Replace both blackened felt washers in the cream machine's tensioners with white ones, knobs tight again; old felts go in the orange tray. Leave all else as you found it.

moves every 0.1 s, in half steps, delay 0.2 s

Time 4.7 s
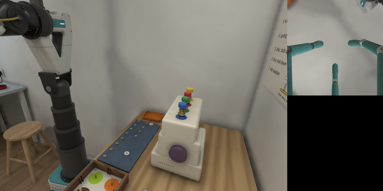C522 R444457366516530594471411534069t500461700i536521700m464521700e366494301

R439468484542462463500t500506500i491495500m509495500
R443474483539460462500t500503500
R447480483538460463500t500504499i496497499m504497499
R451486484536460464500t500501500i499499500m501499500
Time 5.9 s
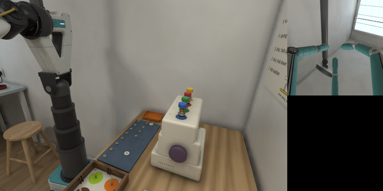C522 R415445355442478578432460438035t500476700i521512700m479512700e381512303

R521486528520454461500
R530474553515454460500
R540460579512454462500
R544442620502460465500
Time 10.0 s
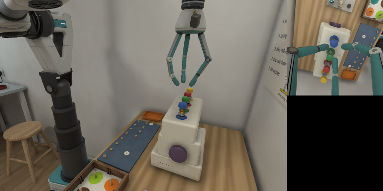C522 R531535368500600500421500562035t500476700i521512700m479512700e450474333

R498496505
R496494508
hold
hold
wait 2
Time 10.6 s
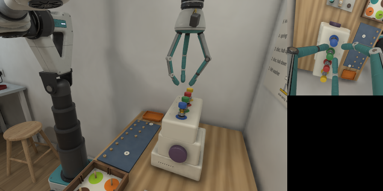C522 R531534369500600500421500562035t500476700i521512700m479512700e451474333

R497502503500524500500
R499506503500548500500
R501514502500572500500
R503520501500586500500
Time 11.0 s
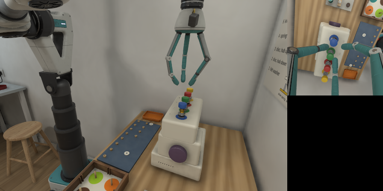C522 R531534369500600500423500564035t500476700i521512700m479512700e451474333

R503530501500598500500
R504536501500606500500
R504536501500610500500
R504534501500612500500
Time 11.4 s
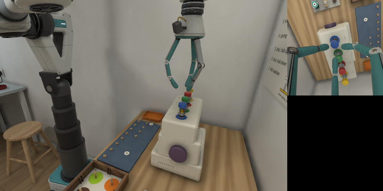C522 R532538369500600500463500593035t500476700i521512700m479512700e451476333

R503528501500608500500
R501522502500600500500
R501514502500588500500
R501508502498572501500
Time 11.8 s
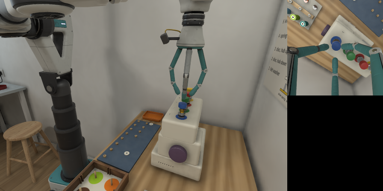C522 R533545369500600500537500593035t500476700i521512700m479512700e451479333

R499502503498546501500
R499500503500522500500
hold
hold
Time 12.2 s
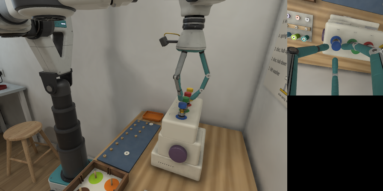C522 R533547369499600500570500571035t500476700i521512700m479512700e452480333

hold
R494506507
R492514507
R492526507
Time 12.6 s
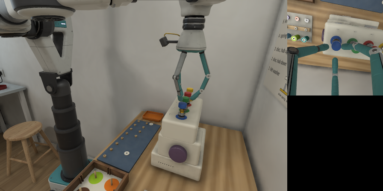C522 R533547368500600501571500570035t500476700i521512700m479512700e451480333

R493530505t500504500i497498500m503498500
R497528503t500506500i495497500m505497500
R497520503t500506500i495497500m505497500
Rt500505500i499500500m505497500
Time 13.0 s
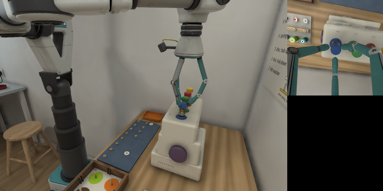C522 R532552369500600500571500570031t500479700i519511700m481511700e451482332

R497504503499494498500t500504499i494497498m505497498
R499500503500458500500t500507497i489493496m511494496
R499500503500416500500t500511496i484490494m515492494
R499498503498384501500t500511496i483489494m517492494
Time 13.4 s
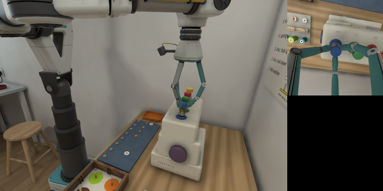C522 R532554369500600500569500572024t500483700i517510700m484509700e451483332

R497498503499374498500t500507498i489492496m513496496
R497498503500372500500t500508497i488491495m514495495e500496500
R497498503500372500500t500507498i489492496m513496496
R497498503500372500500t500509497i488491496m516495495
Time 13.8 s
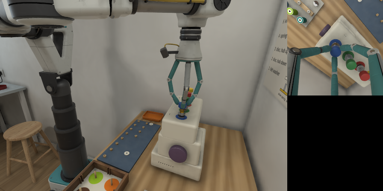C522 R532554369500600500509500600023t500484699i516510699m483508699e451484332

R497498503500372500500t500510497i487490495m518494494
R496498501500372500500t500512496i485489494m520494493
R496498501500372500500
R496498501500372500500
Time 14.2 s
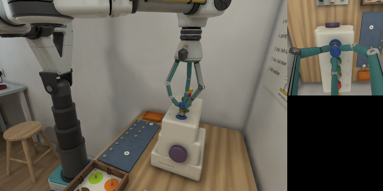C522 R532554369500600501444500583023t500484699i515509699m483508699e451483332

R494498502499372498500
R494498502499372498500
R494498502500372500500
R496498499498372501500
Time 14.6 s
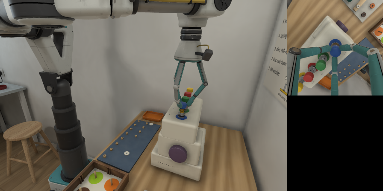C522 R532554369500600500400500509022t500483699i516509699m484508699e451484332

R496498499498372501500
R496498499500372500500
R496498499500372500500m519496494
R497498499500374500500
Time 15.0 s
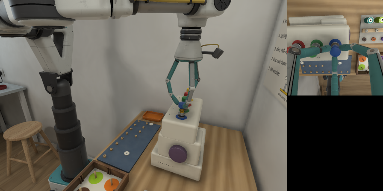C522 R532554370500600500423500436022t500483699i516508699m484507699e451484332

R497498499500374500500e497496499
R497498499500372500500i483492494m517494494
R497498499500372500500
R497498499500372500500
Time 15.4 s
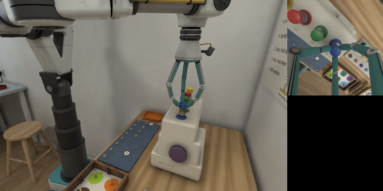C522 R532554370500600500491500400022t500483699i517508699m485509699e451484332

R497498499500372500500
R497498499500372500500
R497498499500372500500
R500498500500372500500
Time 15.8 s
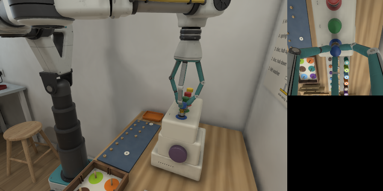C522 R532554370500600500564500423022t500483699i517508699m485508699e451484332

R500498500500380500500
R498498501499416498500
hold
hold
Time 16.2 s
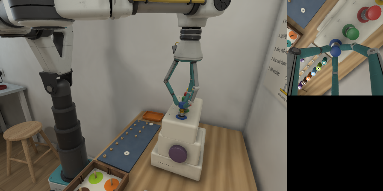C522 R532554369500600500599500488022t500484698i517509699m485508699e451485332

R498498501500498500500
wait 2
R499498503t500508498i486493496m513495496
R499498503500508500500t500503499i495498499m504498499
R499498503500546500500t500499500i501500500m499500500
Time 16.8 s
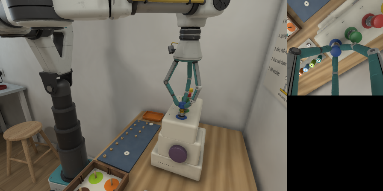C522 R532554369500600500600500499022t500484698i517509699m485509699e451485332

R499498503500590500500t500499500i501500500m499501500
R499498503498622501500t500498500i501501500m498501500
R499498504500632500500i501502500m498501500
R499496504500634500500t500499500
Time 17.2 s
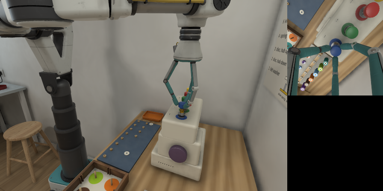C522 R532554369500600500597500475026t500482699i519509700m484510699e451485332

R499496504500636500500
R497496503500636500500e500492500
R497498503500636500500i499500500
R499498503500636500500t500501499
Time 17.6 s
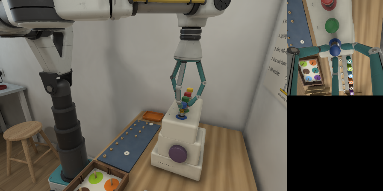C522 R532554369500600500538500408030t500480699i520511700m482511699e451485332

R499498503500636500500
R499498503500636500500
R499498503498636501500
R497496503498636501500
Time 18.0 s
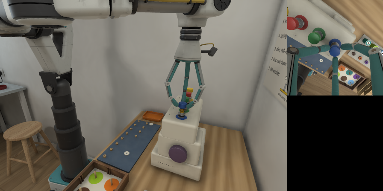C522 R532554369500600501457500410029t500480698i520511700m482511699e451484332

R497496503500636500500
R497496503500636500500
R499498503500636500500
R499498503498636501500t500501500
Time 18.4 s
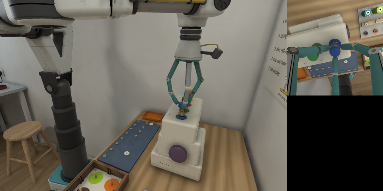C522 R532554369500600500408500461029t500480698i520511700m482511699e451484332

R499498503498636501500e501494502
R497498503500636500500
R497496503500638500500
R497498503500636500500
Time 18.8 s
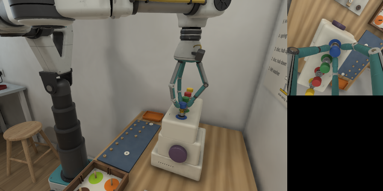C522 R532554369500600500414500552029t500480698i520511700m482511699e451484332

R499498503500636500500
R499498504500636500500
R497496503500636500500t500500502i497499500m501499501
R497496503500636500500t500502502i495498500m503498501
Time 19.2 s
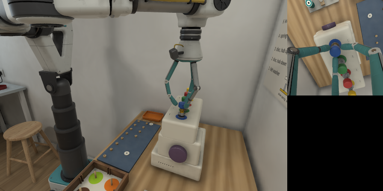C522 R532554369500600500471500596029t500480698i520511700m482511699e451483332

R497498503498628501500t500503501i495497500m504498500
R499498503500590500500t500503499i496498499m504497499
R499498503500538500500t500508497i490495496m509493496
R499498503500468500500t500513495i484493493m515488493
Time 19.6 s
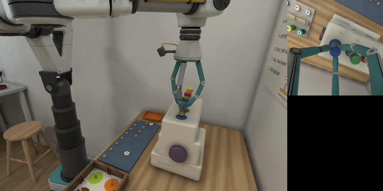C522 R532554370500600500557500582025t500481700i517509700m484511700e451483332

R499496503500412500500t500512496i485493494m514489494
R499496503500378500500t500509497i489494496m511491496
R499496503500368500500e500496500
R499496503500366500500
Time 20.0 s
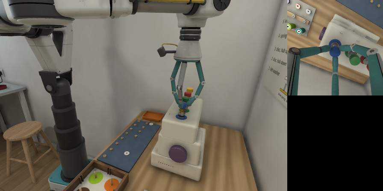C522 R532554370500600500538500592022t500482699i515509699m484509699e451484332

R499496503500364500500
R499496503500364500500
R499496503500364500500
R498496505499364498500
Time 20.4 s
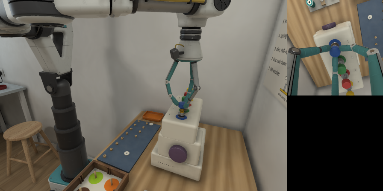C522 R532554369500600500458500591023t500482699i515509699m484509699e451483332

R498496505499362498500
R498496505500362500500
R498496505500364500500t500510497i489493496m513492495
R498496505500364500500t500512496i488492495m515491494
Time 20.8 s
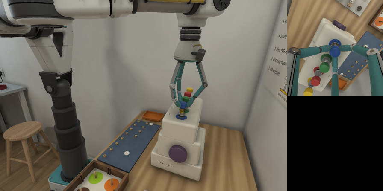C522 R532554369500600500408500540023t500482699i515509699m484509699e451484332

R497496503500364500500t500513496i486491495m516491494
R497496503500364500500i485490494m517490494
R497496503500364500500
R497496503500364500500t500513496i485489494m516491494
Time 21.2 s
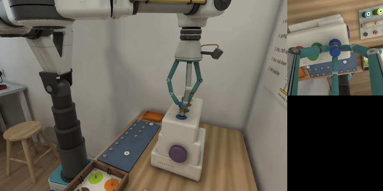C522 R532554369500600500414500449022t500482699i515509699m485508699e451484332

R497496503500364500500e500498500
R497496503500364500500
R497496503500362500500
R497496503502362499500
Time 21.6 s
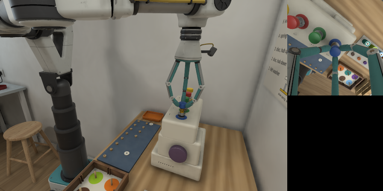C522 R532554369500600500470500405022t500482699i515509699m485509699e451484332

R497496503500364500500
R497496503500364500500
R497496503500364500500
R497496503500364500500
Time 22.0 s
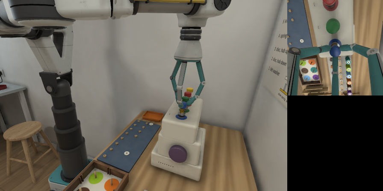C522 R532554370500600500559500419022t500482699i515509699m485509699e451484332

R497496503500372500500
R497496503500410500500
R497496503500454500500
Rm516489493
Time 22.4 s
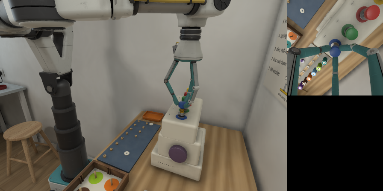C522 R532554370500600500599500487022t500482699i515509699m485509699e451485332

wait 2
Rt500510497i488492496m512491495
R498496501500508500500t500503499i496497499m504497499
R498496501500546500500t500499500i501500500m499500500
R498496501500590500500t500499500i501501500m499501500e500496500
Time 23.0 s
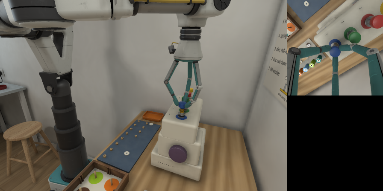C522 R532554370500600500600500499023t500482699i515508699m485510699e451485332

R497498503500622500500t500498500i501501500m498500500
R497498503500632500500t500498500i501502500m498501500
R499498503500636500500t500498500
R499498503500636500500t500499500
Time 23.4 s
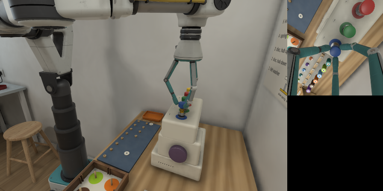C522 R532554369500600500594500466027t500481699i518509699m483511699e451484332

R499496503500636500500m499500500
R497496503500636500500t500499500i501501500
R497496503498636501500
R499498503498636501500m499500500
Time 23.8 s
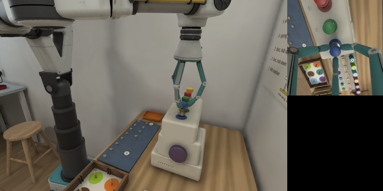C522 R532554370500600500528501404030t500479699i518510699m481512700e451484332

R499498503500636500500e503496501
R499498503500636500500
R497496503499636498500
R497496503498636501500
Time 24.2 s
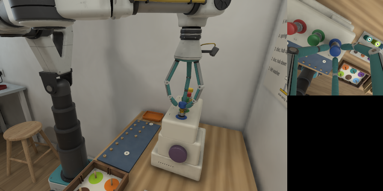C522 R532554370500600500448500415032t500478699i519511700m480512700e451484332

R497498503500636500500
R499498503500636500500
R499498503500636500500
R499496503500636500500
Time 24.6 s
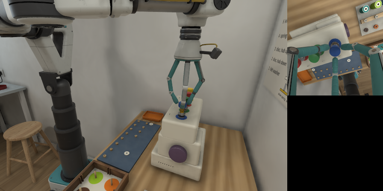C522 R532554370500600500404500471032t500478699i519511700m480512700e451484332

R497498503500636500500
R497498503498636501500
R499498503498636501500e501494502
R499496503500636500500
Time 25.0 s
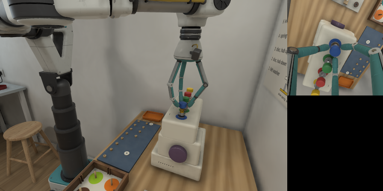C522 R532554370500600500420500560032t500478699i519511700m480512700e451484332

R499496503500636500500
R497496503500636500500t500502500i498499500m503498500
R497498503500636500500t500504500i496497500m504497500
R499498503500630500500i496497500m504497500
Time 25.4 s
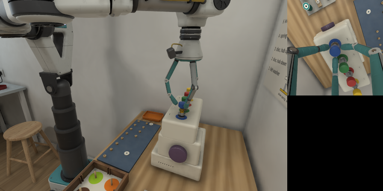C522 R532554370500600500481500598032t500478699i519511700m480512700e451483332

R499498503500590500500t500504500i496498500m504498500
R498498501500538500500t500503499i495498498m505497498
R497498503500468500500t500507498i488495496m511493496
R497498503500412500500t500512496i481492493m517489493
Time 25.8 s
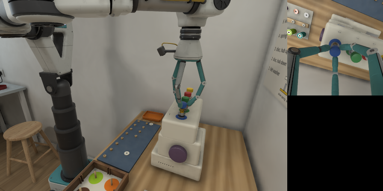C522 R532554370500600500558500582026t500481699i517509700m483510700e451483332

R497496503500378500500t500512496
R499496503500366500500m519492493
R499496503500364500500i484490494
R499496503500364500500
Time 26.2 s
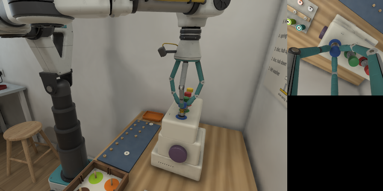C522 R532554370500600500529500596022t500483699i514509699m483508699e451483332

R497496503500364500500
R497496503500364500500e497496499
R498496505499364498500
R498496505499364498500
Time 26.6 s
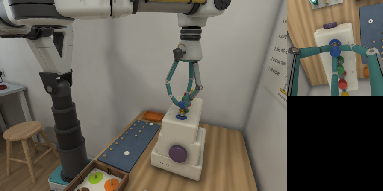C522 R532554369500600500449500586022t500483698i515509699m484508699e451484332

R497496503500364500500
R497496503500364500500m519493493
R497496503500364500500
R497496503500364500500
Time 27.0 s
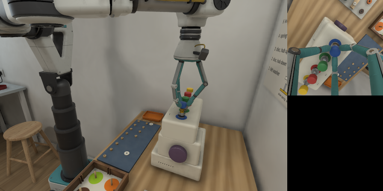C522 R532554369500600500402500520022t500482698i515508699m484508699e451483332

R497496503500364500500
R497496503500362500500
R497496503500362500500
R497496503500364500500
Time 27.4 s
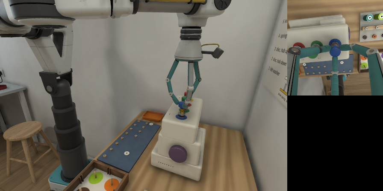C522 R532554370500600500420500441022t500482698i516508699m485509699e451484332

R497496503500364500500
R497496503500364500500
R497496503502364499500
R497496503502364499500t500510497i482492493
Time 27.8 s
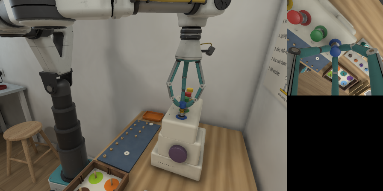C522 R532554370500600500490500400022t500483698i516508699m485509699e451484332

R499496503500364500500e497498499
R499496503500364500500
R499496503500364500500
R499496503500370500500
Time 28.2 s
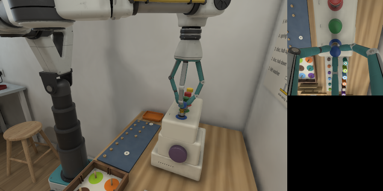C522 R532554370500600500567500426022t500483698i515509699m485509699e451485332

R497496503500410500500
R497496503500454500500
Rm519494493
hold
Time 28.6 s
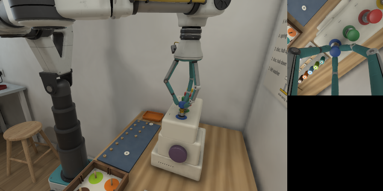C522 R532554370500600500600500493022t500483698i515509699m484509699e451484332

hold
hold
Rm518491493
R498496501
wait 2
Rt500505499i491496497m509496497
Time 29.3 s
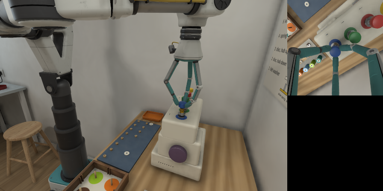C522 R532554370500600500600500499022t500483698i515509699m485510699e451484332

R498496501499508498500t500501500i499500500m500501500
R498496501499546498500t500499500i501500500m499501500
R499496503500590500500t500498500i501501500m499501500
R499498503500622500500t500498500i501501500m498501500
R499498503500632500500
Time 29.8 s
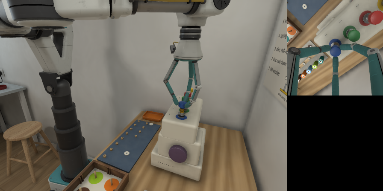C522 R532554369500600500600500490025t500482699i517509700m484511699e451484332

R497498503498636501500
R497496503500636500500e500496500
R497498503500636500500
R499498503500636500500
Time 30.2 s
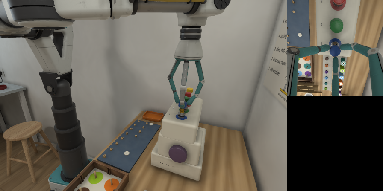C522 R532553369500600500556500417029t500479699i518510700m482512699e451485332

R497498503500636500500t500499500i501501500m499500500
R499498503500636500500
R499496503500636500500
R499496503500636500500
